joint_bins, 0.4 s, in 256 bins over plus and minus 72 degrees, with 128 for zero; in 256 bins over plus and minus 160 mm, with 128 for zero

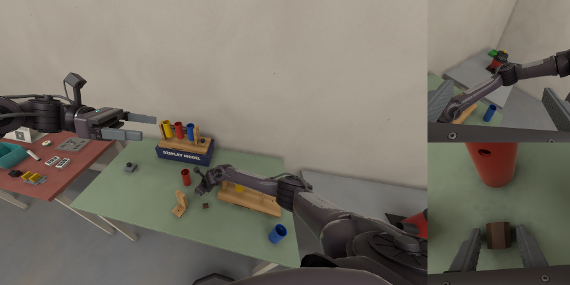R joints 45 22 -73 59 -35 -20 -123, 586 -67 20, 35 32 -88, 67 -74 0, 43. L joints 71 52 -48 98 -60 55 -103, 470 60 579, -23 -95 -19, -94 17 30, 110. Torso joints 881. Base. Camera 137 -22 798, 71 -21 -68, -28 -96 0

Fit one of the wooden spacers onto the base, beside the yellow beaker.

128 128 128 128 128 128 128 50 128 128 128 128 128 128 128 255 128 128 128 128
